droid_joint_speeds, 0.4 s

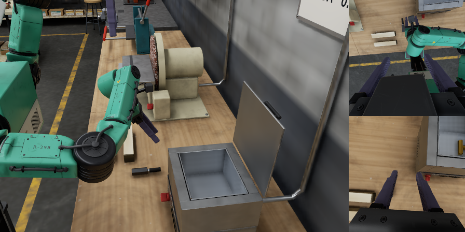R joints 77 7 -71 89 -136 98 71, 476 79 222, 53 -1 -85, 0 -100 1, 43. L joints 166 13 -127 65 159 -115 43, 374 114 572, 0 0 -100, 0 -100 0, 80. Torso joints 896. Camera 414 -746 792, 13 85 -52, 99 -15 0

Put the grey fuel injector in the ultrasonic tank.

[-0.14, -0.40, -0.40, -0.25, -0.10, -0.18, 0.38, 0.46, 0.00, -0.01, 0.00, -0.01, 0.00, -0.01, 0.00, 0.00, -0.002]
